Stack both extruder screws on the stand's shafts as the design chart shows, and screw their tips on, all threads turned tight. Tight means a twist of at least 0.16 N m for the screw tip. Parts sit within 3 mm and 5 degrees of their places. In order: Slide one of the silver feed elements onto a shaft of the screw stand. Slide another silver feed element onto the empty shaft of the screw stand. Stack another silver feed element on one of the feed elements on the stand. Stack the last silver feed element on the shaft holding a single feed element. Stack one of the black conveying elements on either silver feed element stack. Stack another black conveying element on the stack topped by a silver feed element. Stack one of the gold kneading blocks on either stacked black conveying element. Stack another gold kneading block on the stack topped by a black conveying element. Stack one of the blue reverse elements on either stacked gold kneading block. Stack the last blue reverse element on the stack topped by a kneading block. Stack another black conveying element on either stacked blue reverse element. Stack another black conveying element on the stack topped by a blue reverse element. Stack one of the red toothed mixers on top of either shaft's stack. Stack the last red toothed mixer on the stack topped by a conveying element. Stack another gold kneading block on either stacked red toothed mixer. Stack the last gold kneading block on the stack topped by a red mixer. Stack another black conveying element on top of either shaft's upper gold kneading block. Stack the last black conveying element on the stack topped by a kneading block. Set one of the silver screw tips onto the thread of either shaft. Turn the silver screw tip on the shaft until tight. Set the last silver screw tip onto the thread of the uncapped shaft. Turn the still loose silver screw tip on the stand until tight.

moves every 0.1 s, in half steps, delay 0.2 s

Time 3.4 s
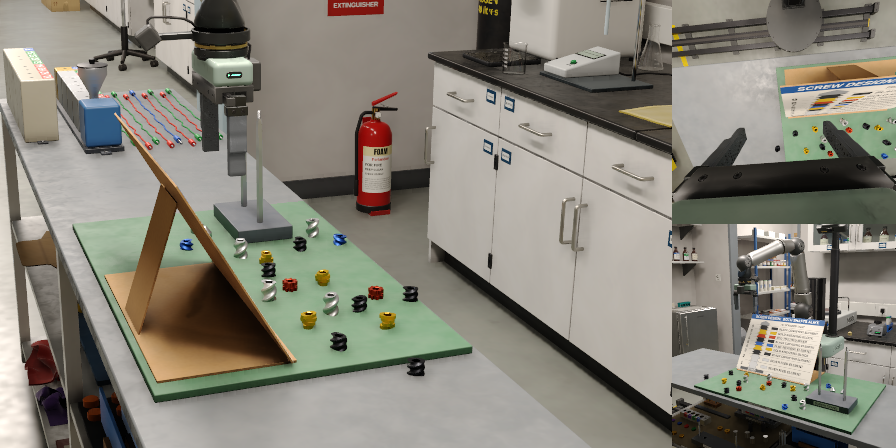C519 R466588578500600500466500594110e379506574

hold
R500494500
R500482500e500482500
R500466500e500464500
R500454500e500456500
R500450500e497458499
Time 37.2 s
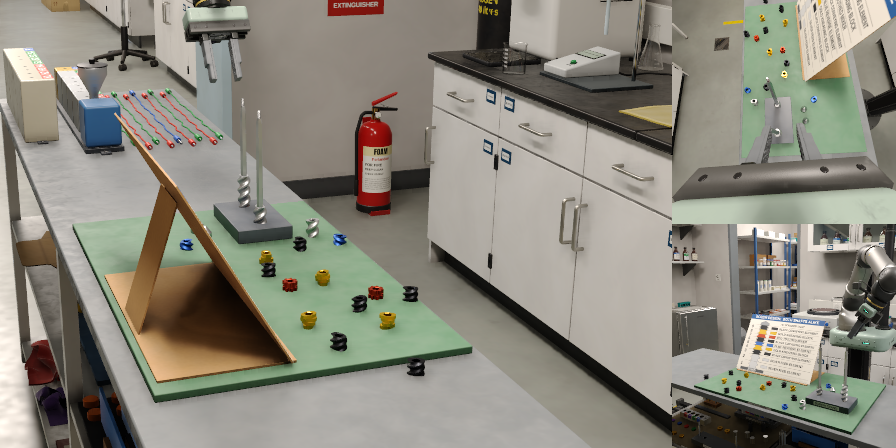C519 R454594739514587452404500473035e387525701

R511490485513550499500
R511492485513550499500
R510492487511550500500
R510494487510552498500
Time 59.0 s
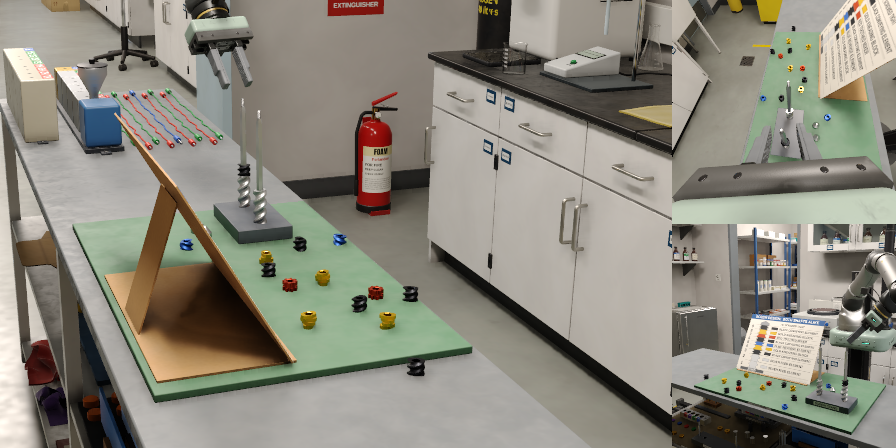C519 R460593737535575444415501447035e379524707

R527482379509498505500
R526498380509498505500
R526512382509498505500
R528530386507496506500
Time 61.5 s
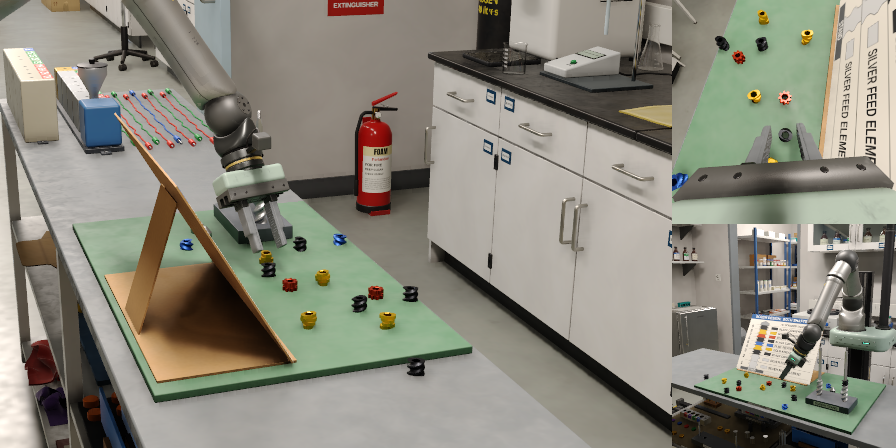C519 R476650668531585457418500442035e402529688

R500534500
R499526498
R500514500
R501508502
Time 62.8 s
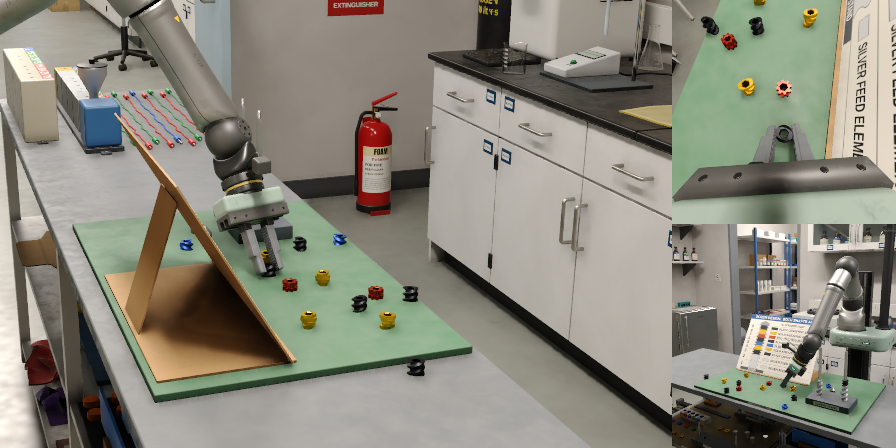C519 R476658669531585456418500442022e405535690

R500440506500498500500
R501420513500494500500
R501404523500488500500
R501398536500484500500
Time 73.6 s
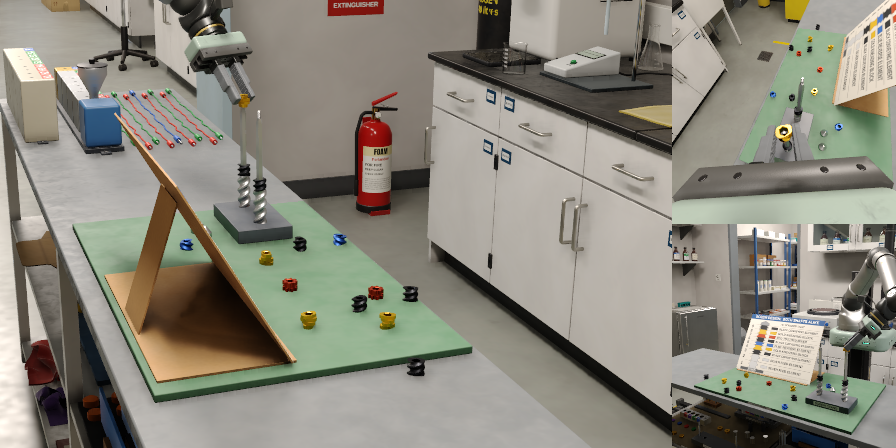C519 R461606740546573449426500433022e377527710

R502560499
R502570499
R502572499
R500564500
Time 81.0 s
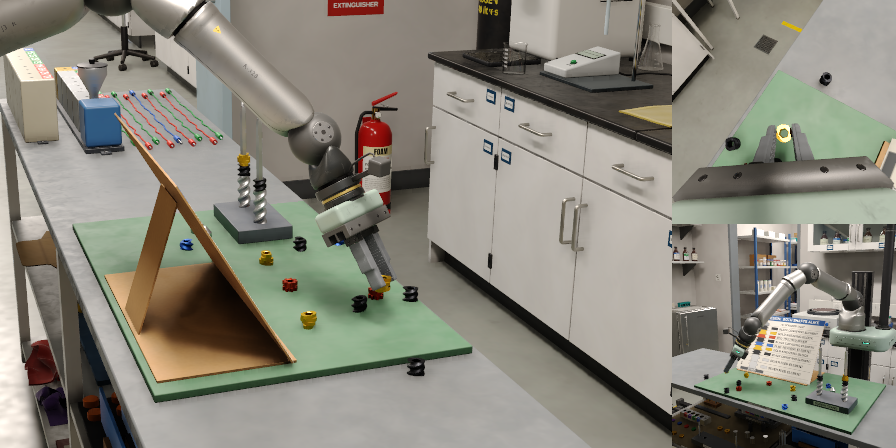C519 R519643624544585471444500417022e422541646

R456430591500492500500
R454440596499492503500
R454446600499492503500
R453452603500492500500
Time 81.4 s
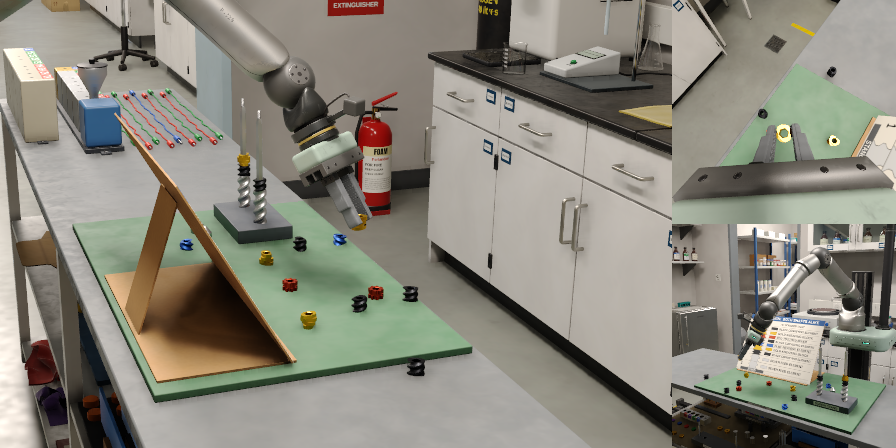C519 R509625645546585473450500413022e409521658

R453456603500492500500
R451458605501492502500
R451460605501492502500
R451460604500492500500
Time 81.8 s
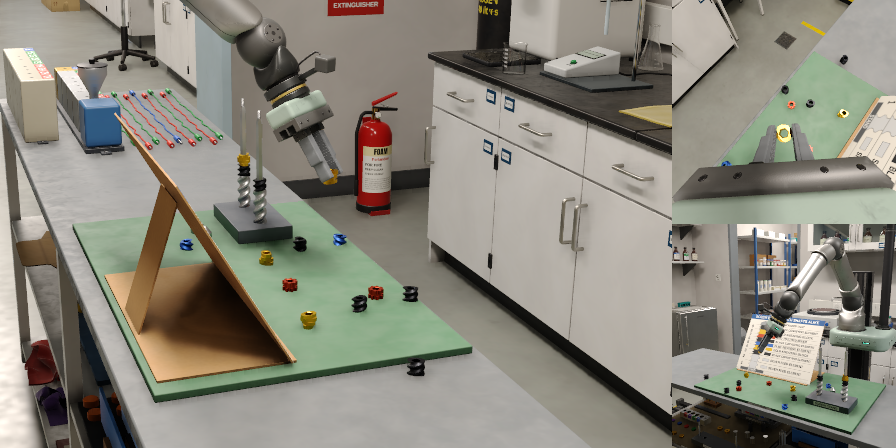C519 R498614668548585476456500410022e398512667

R450462606500492500500
R450464606500492500500e455482539
R451464605500494500500
R451464605500494500500
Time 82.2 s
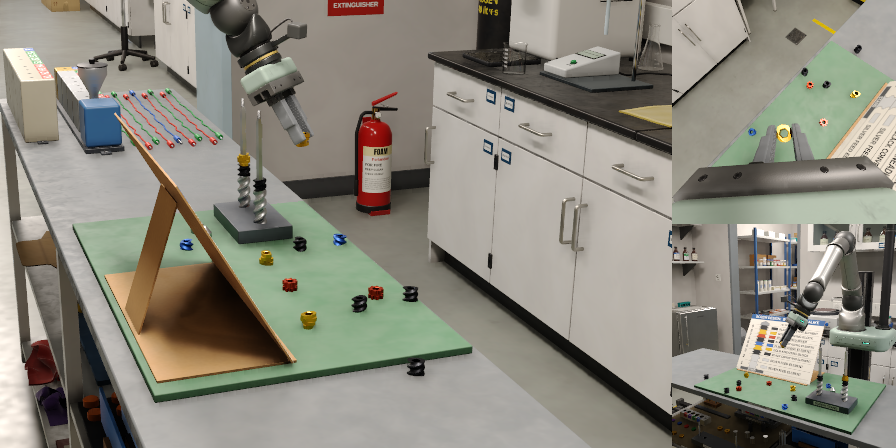C519 R487606691549585479461500408022e388507675

R455466598500494500500
R463472581500494500500
R474480560500496500500
R487490531
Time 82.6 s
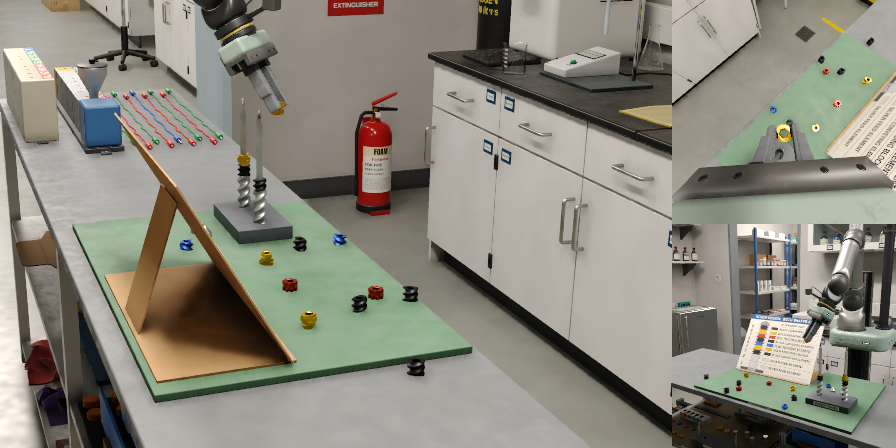C519 R477599712550585481465500406022e381505681

hold
hold
hold
hold
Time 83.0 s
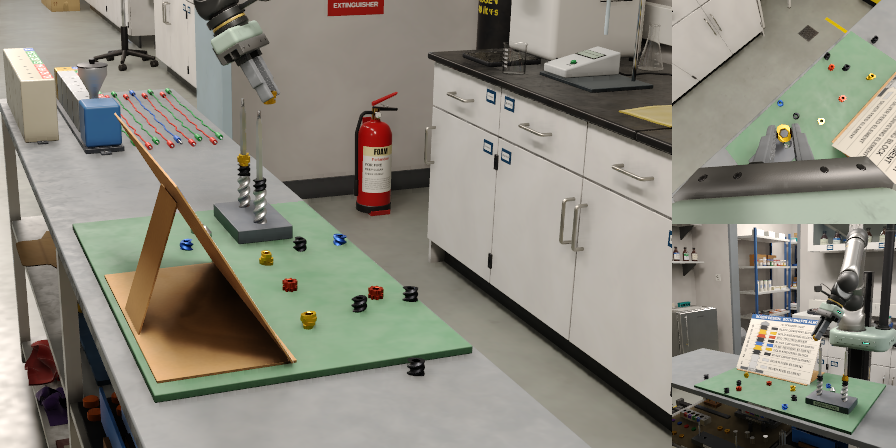C519 R475597716550585482466500406022e380505682

hold
R487504505
R473506508
R475510508
R486514503
R494522502
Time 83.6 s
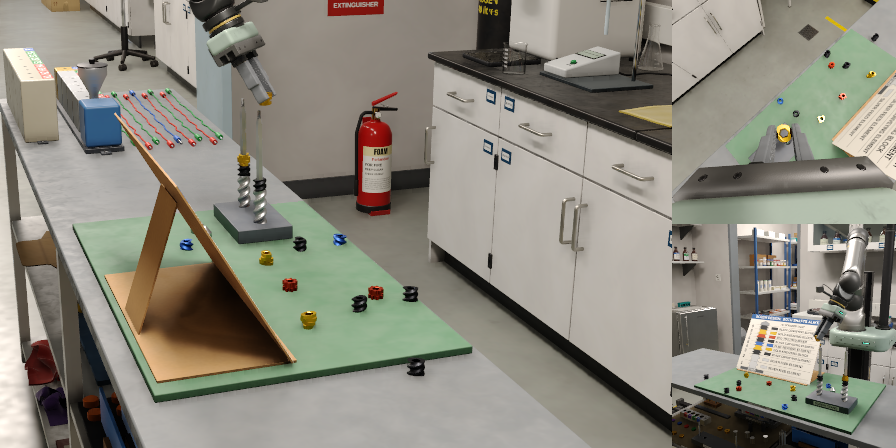C519 R471598717550584482466500406022e378504682

R498526501
R500530500
R500532500
R500538500
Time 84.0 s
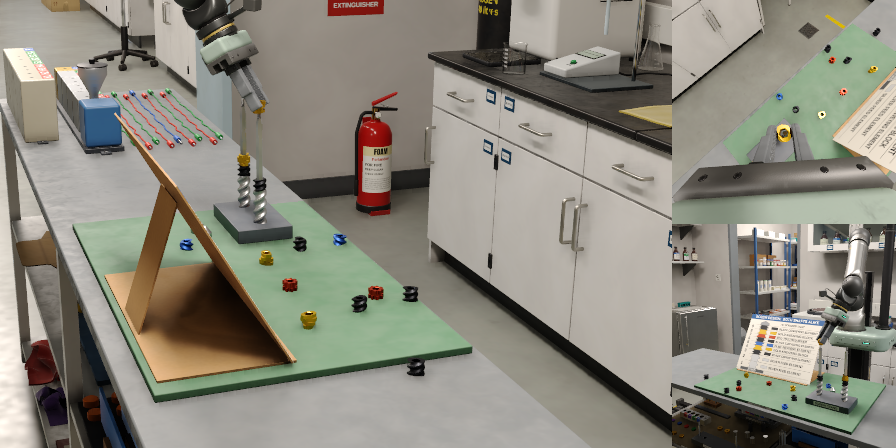C519 R470603717550585482466500406022e379505684

R500548500
R500562500
R500570500
R500570500
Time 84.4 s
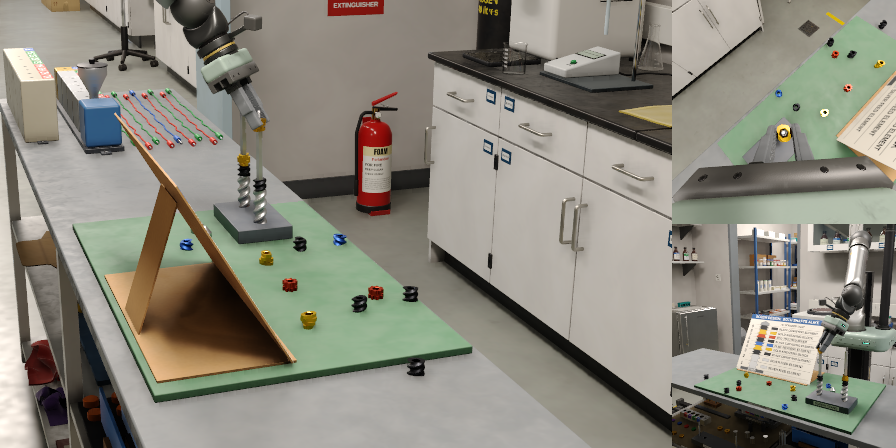C519 R470613717550585482466500406022e381510688

R500564500
R500550500
R500536500
R500520500
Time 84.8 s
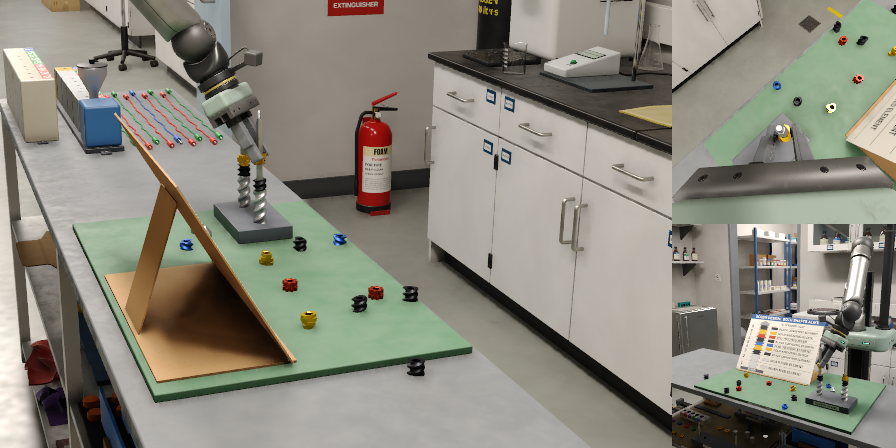C519 R470628717550585482466500406022e385517694

R500510500500500500513
hold
hold
hold
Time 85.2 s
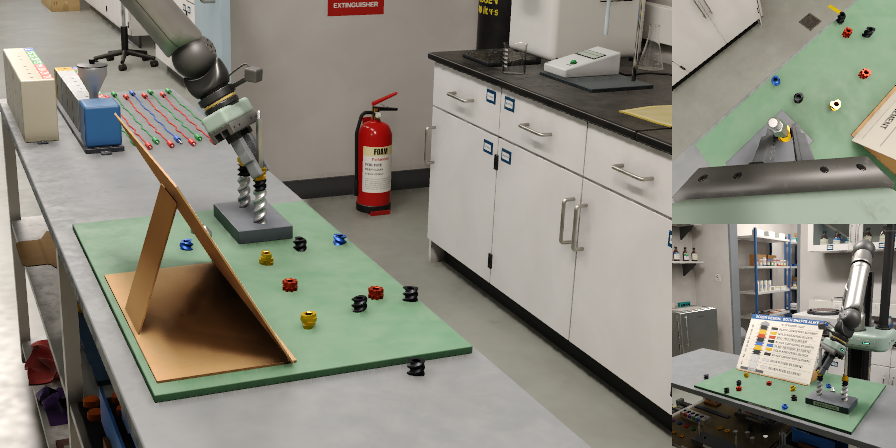C519 R470632717550585482466500406034e385518696

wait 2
R477502507500502500500
R450506509500504500500
R425518495499512496500e445494539
R412534475497522493500e430504556
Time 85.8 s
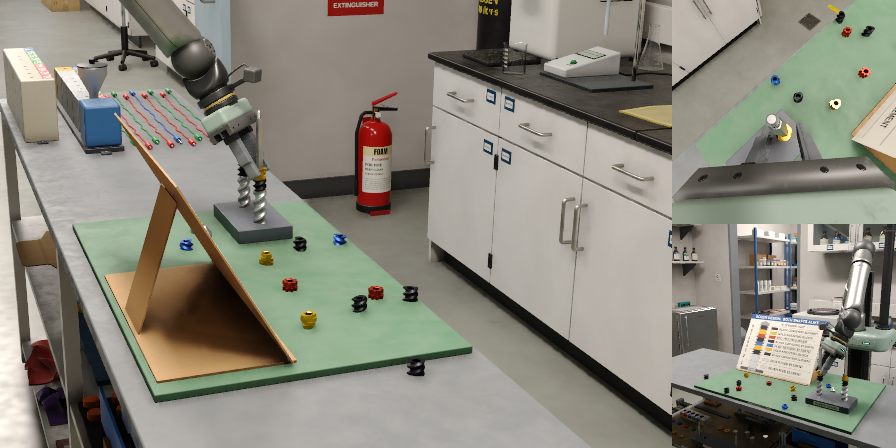C519 R467632718550585481465500406035e382517697

R415542459494534490500e433520565
R428544443490544487500e448536564
R444542440489546487500
R455538447489542489500
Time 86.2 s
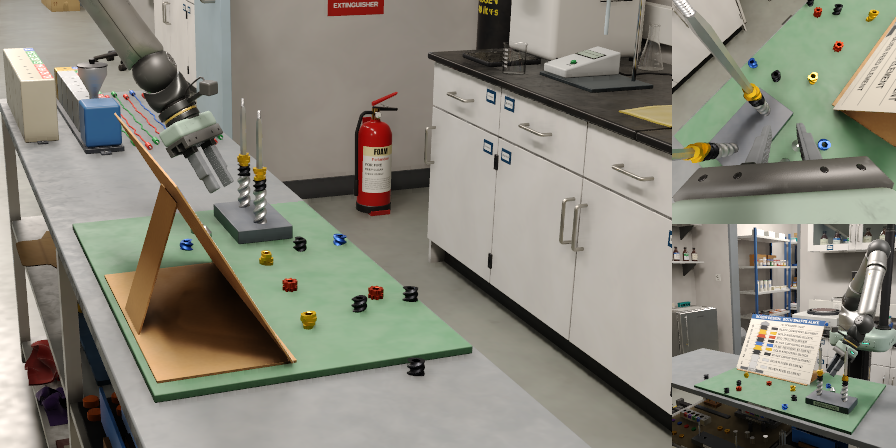C519 R449639712550581469447500415035e368521711

R467528459492532490500
R478520472493522494500
R488510485
R497504497500504500500
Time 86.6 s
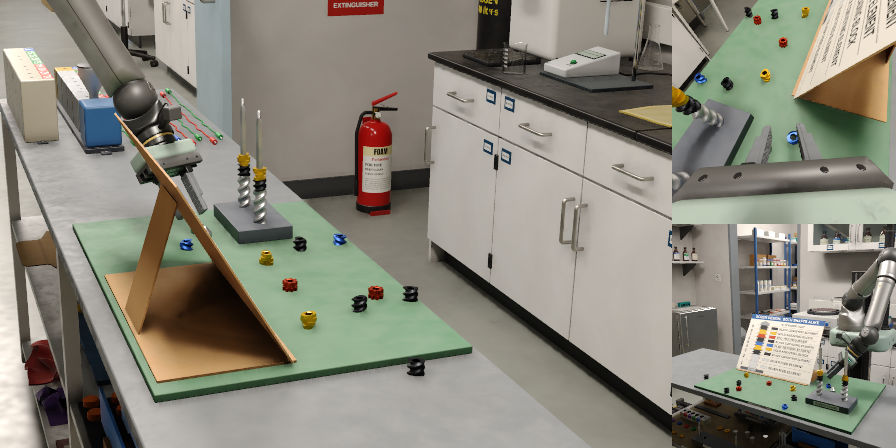C519 R441646702546574451427500432035e365527717

hold
hold
hold
hold
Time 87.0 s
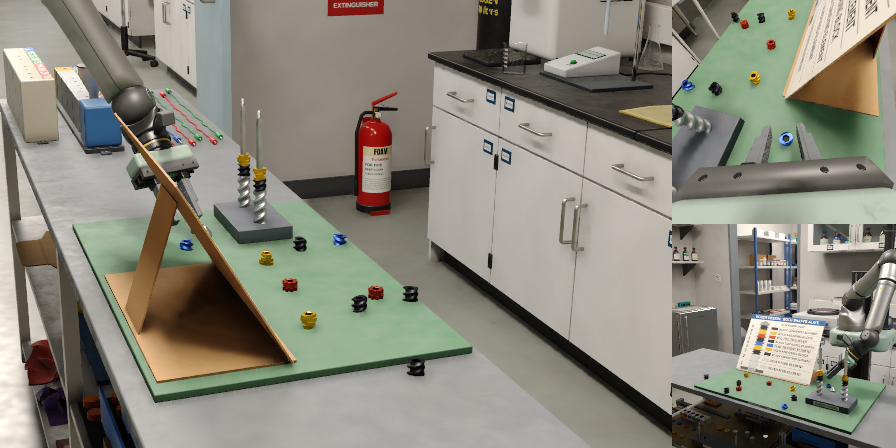C519 R439647700544573448423501436035e365529718

R500510500
R499524498
R499534498
R500536500
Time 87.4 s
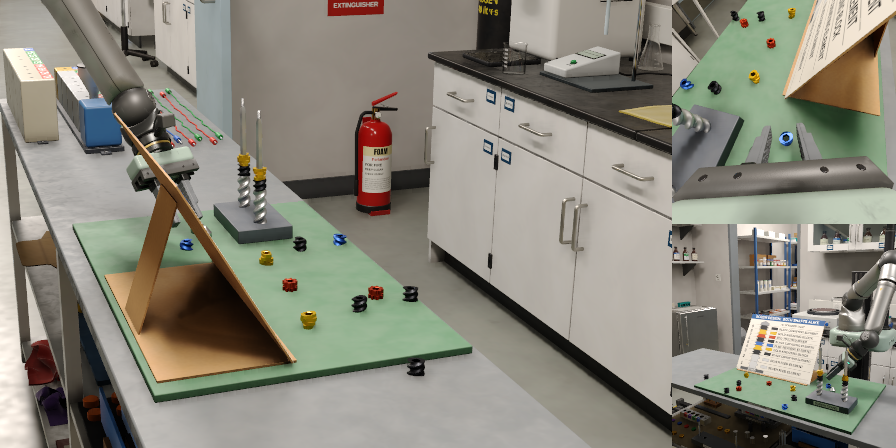C519 R439650700544573448423500436035e366531719

R498534501
R500526500
R500514500
R500508500500500500465
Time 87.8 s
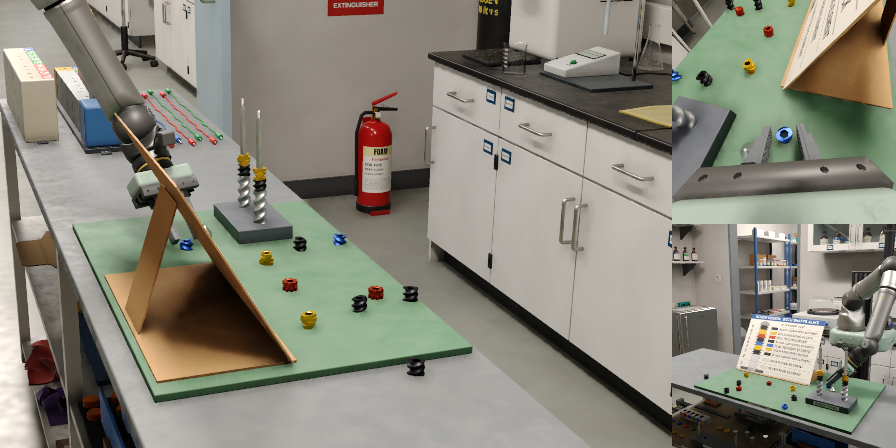C519 R439656700544573448423500436035e367536721

hold
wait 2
R500498500
R501484502
R503464501
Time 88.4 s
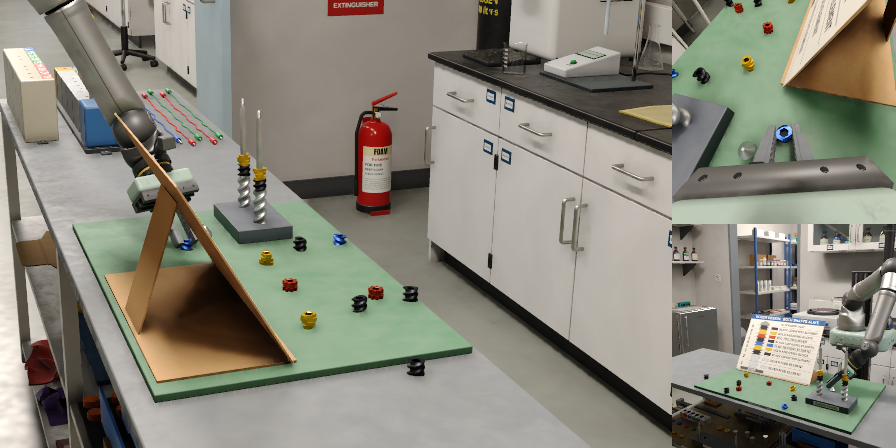C519 R439658700544573448423500436021e367537722

R506440504500498500500
R510418509500496500500
R517404517498496501500
R527398524498494501500
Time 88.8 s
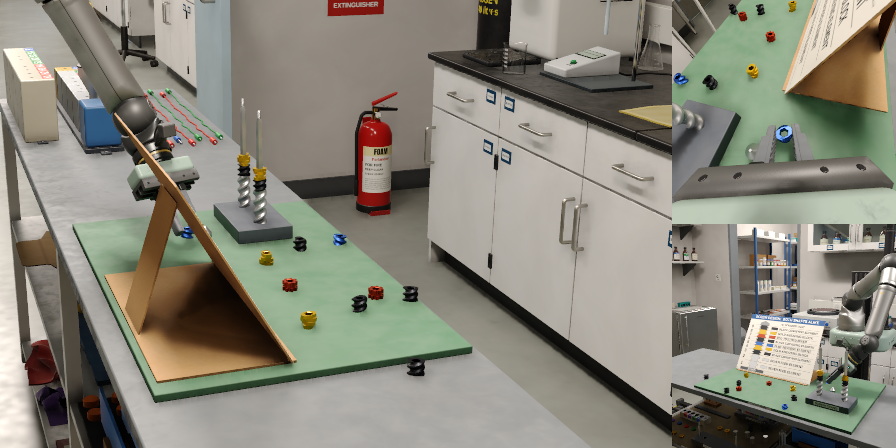C519 R440648701545573449424501435021e366527716

R535398534500490500500e488448459
R540402542499488498500
R544410551499488498500
R550416555500486500500
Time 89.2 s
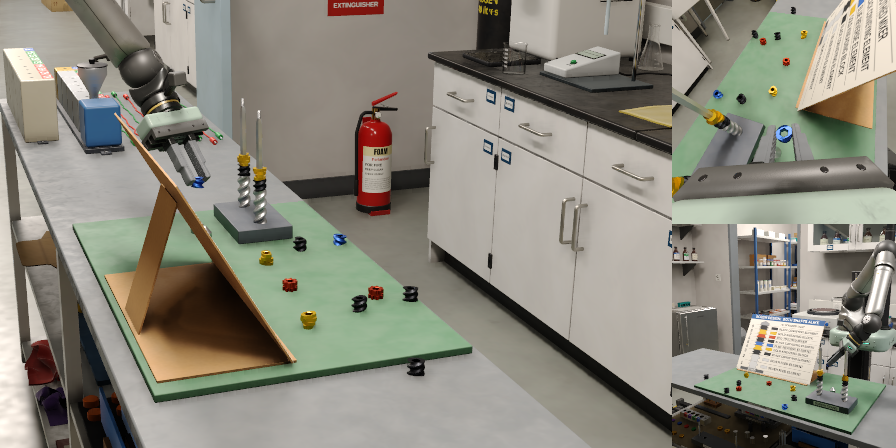C519 R446626707547573451428500430021e364515707

R550420562500484500500
R550426571500482500500
R546438578500482500500
R541450583499482498500
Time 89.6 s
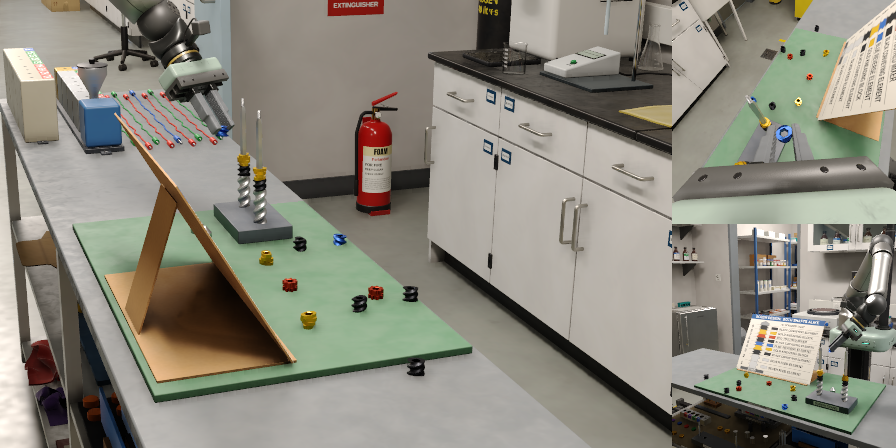C519 R457607720553573457437500423021e366512703

R529466572499482498500
R518480557502486499500
R508492531502492499500
hold
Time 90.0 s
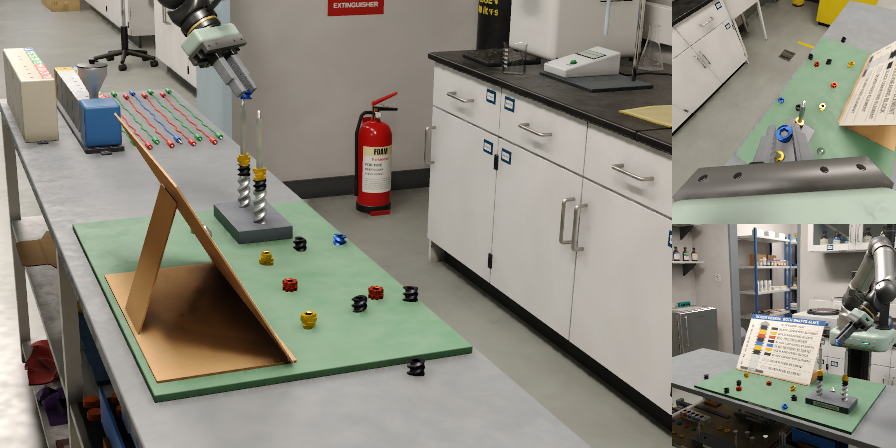C519 R464598736558573464447500415021e369515704

hold
hold
R491502506
R482506509
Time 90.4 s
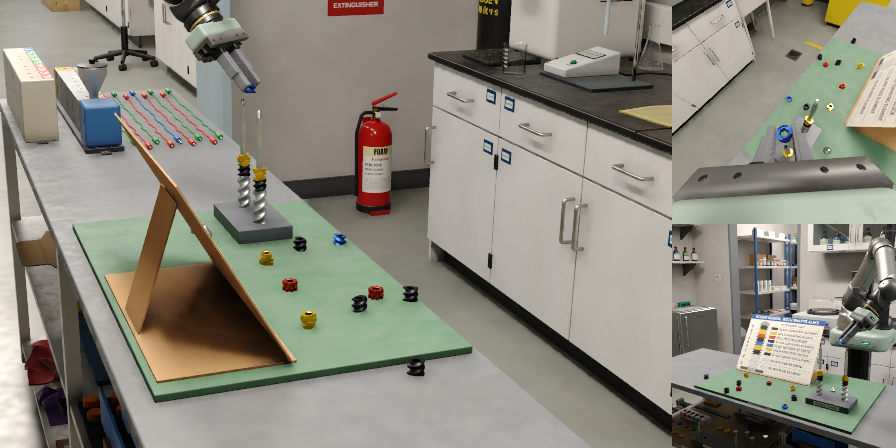C519 R465597739559573465449500414021e369516705

R482510509
R490514506
R496522501
R498526501
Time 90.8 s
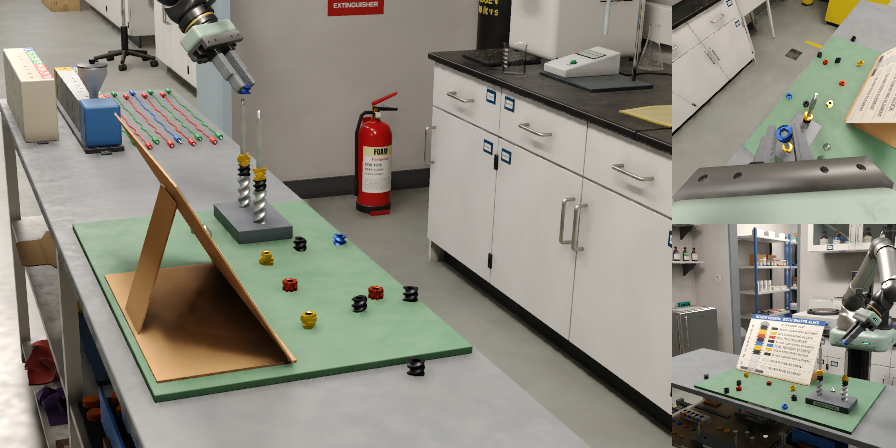C519 R462599740559573465449500414021e368516706

R500530500
R500534500
R502544499
R500556500
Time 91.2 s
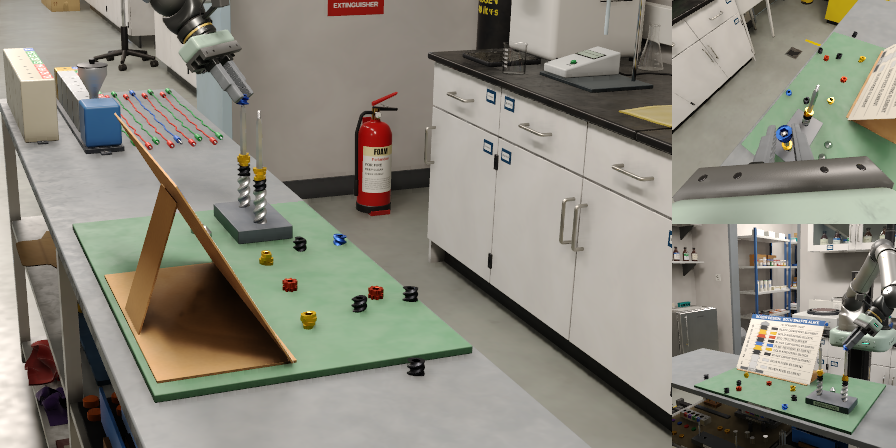C519 R462604741559573465449500414021e368518707

R500568500
R500570500
R500560500
R500544500e501526519
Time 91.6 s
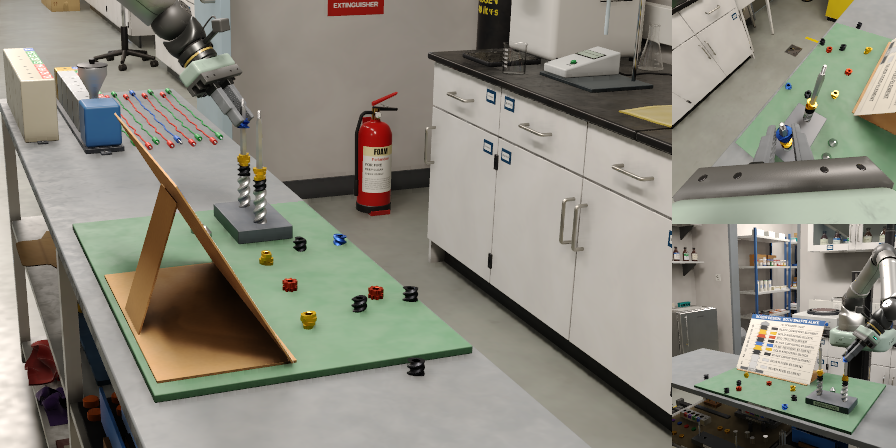C519 R462618741559573465449500414021e371525713

R500526500
R500510500500500500514
R500502500
R500500500
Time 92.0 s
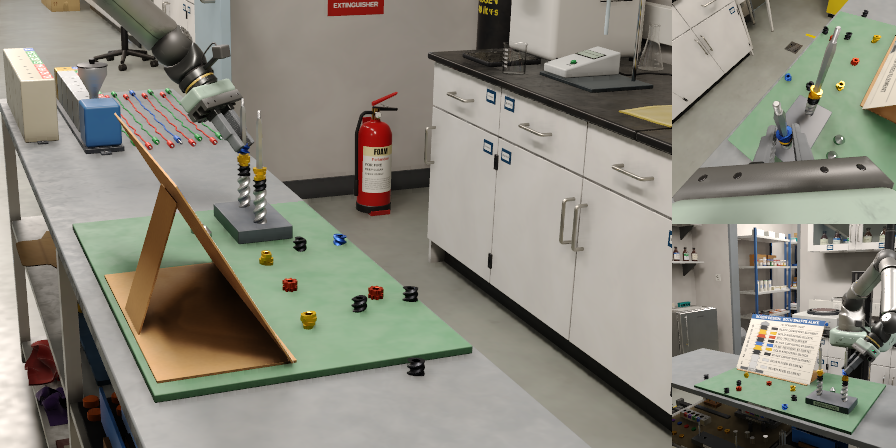C519 R462626741559573465449500414024e371529715

hold
hold
hold
R494490507501510502500
R488476513504520505500
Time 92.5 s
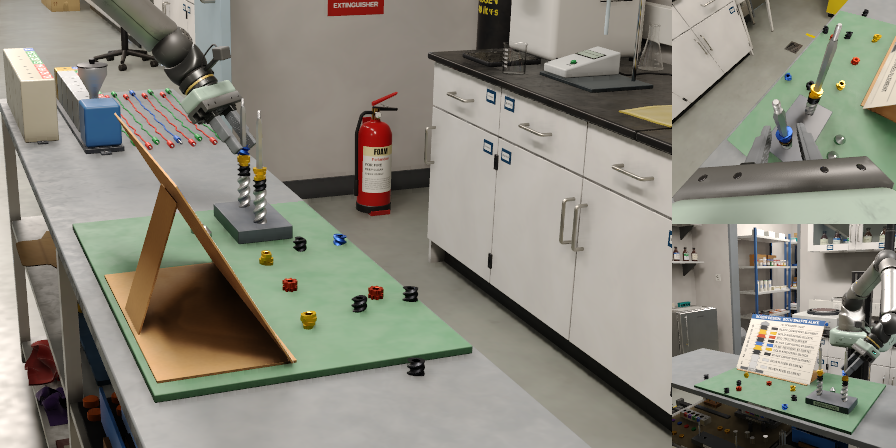C519 R462626741559573465449500414035e371529715

R484466519506530509500
R483458522509540512500
R484456524511544513500
R485456523513546512500
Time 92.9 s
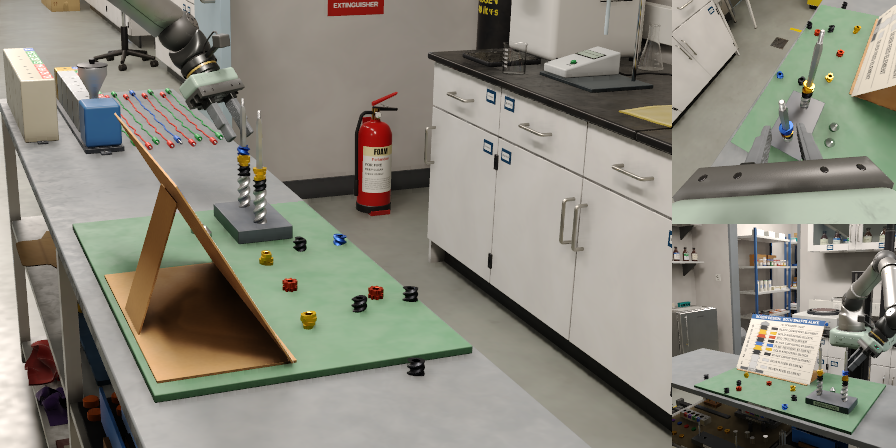C519 R459619744546578457431500427035e374531714

R488460518517546510500
R493464514519546510500
R496466512519546510500
R498470512519546510500
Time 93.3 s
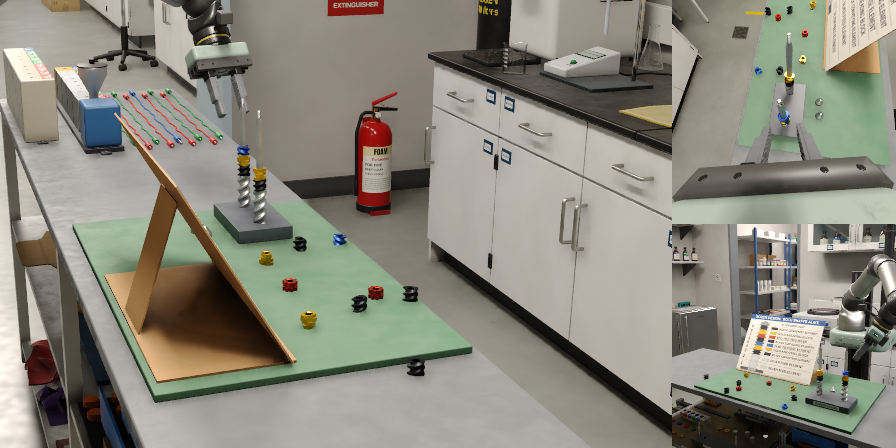C519 R456610749523586455411501455035e381535713

R498474507519546505500
R500474504520546503500
R501476504520548503500
R505478502520550501500
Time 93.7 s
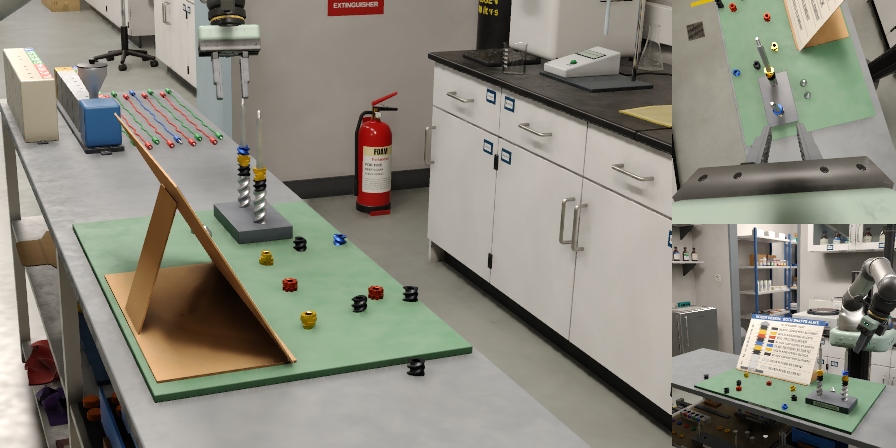C519 R455604751505593464401501489035e388537710

R508480499521552498500
R510480498520556496500
R515482494517562495500
R516486491516566491500
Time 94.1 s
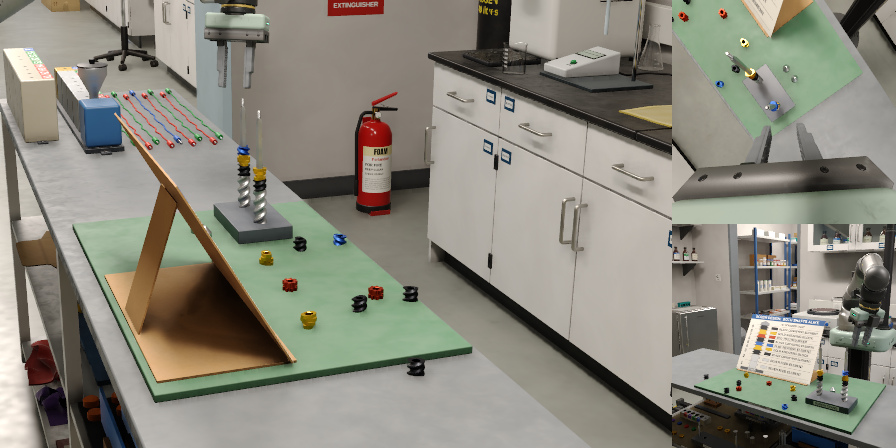C519 R457599751494598479404500529035e392535705

R518492486513570490500
R521494483510574492500
R528502478506578493500
R530508473503580497500
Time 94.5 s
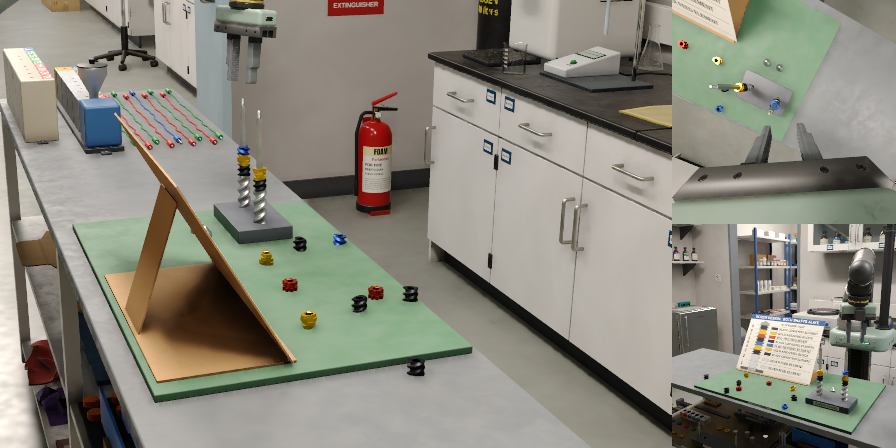C519 R461597748493599493433500574035e392529700

R533514470501580502500e516514496
R534522467500578504500
R534528467499576509500
R535530464501574513500
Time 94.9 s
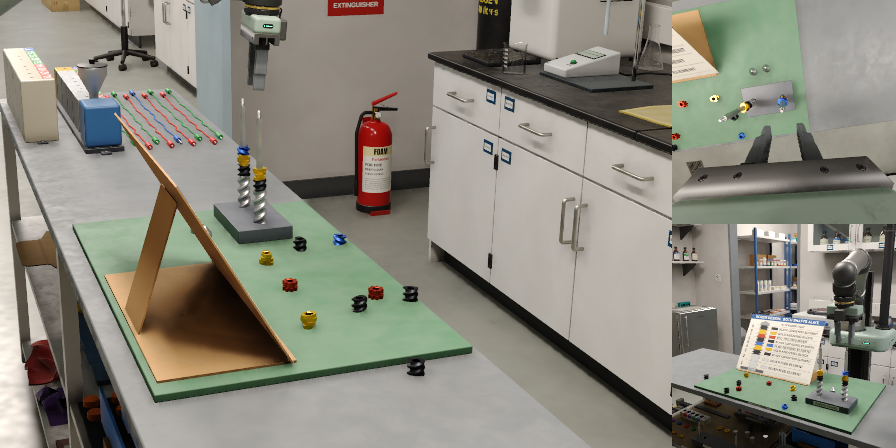C519 R468600742490599499487500599035e395531698

R537536464502568516500
R535538464505564517500
R534540467509560518500
R535542469511556517500
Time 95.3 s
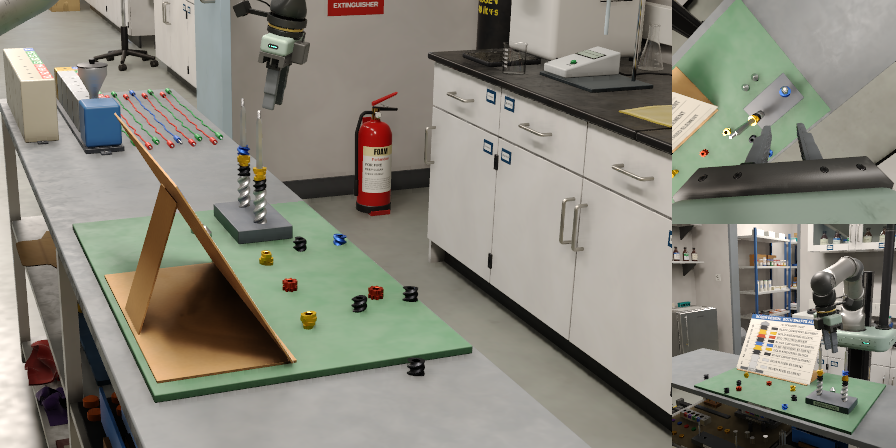C519 R476607734480598508539500592035e405540693

R533542470513550516500
R531544470515546516500
R533546470516546513500
R535548469518546512500
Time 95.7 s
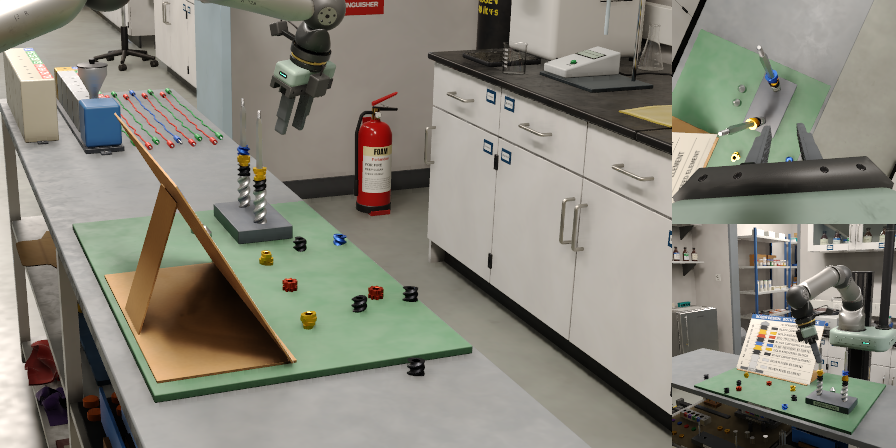C519 R483617727474593526571500570035e413546685

R538550470520544512500
R539556467520544512500
R541560469521544509500
R544564465522544506500
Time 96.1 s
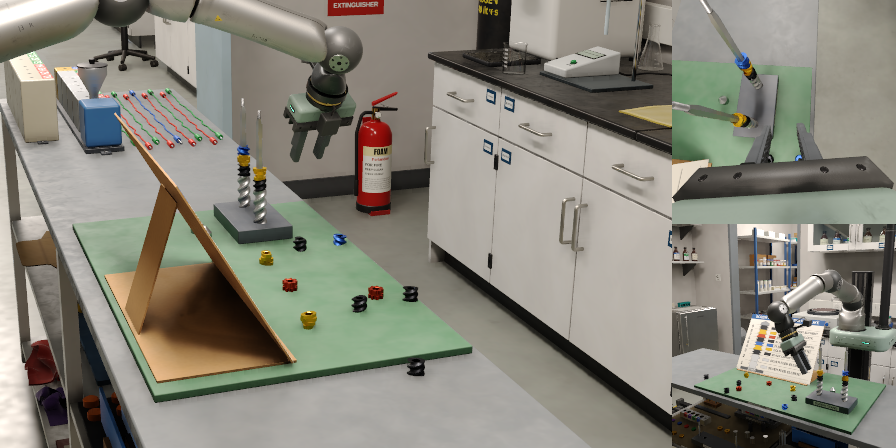C519 R492628720478585547591500541035e419551676

R547564466521544505500
R543564468519540503500
R537552474515530500500e513534478
R527540481508520499500e507526486
